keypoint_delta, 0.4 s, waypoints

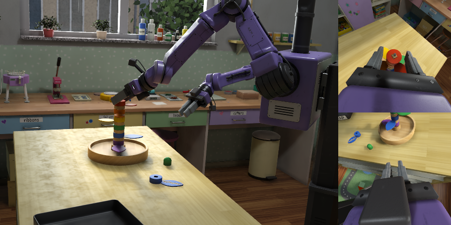R 87 402 1724, -62 58 -53, -65 0 76, 20. L -164 321 1542, -72 57 39, 47 0 88, 60. Camera 543, 1 23 97, 100 -6 0

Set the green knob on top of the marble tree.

R500500500 L546483477503512487513513500
